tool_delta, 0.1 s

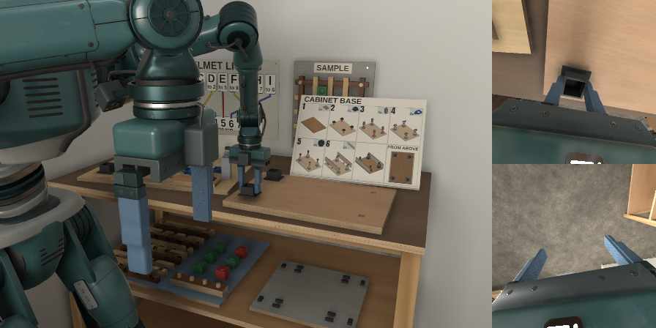R -73 189 395, 0 100 0, 37 0 93, 110. L 9 414 1153, 0 100 0, 90 0 -43, 38. Base. Camera 462, 0 29 96, 100 0 0

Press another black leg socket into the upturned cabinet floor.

R500500500 L501500506500500500492 B500500500
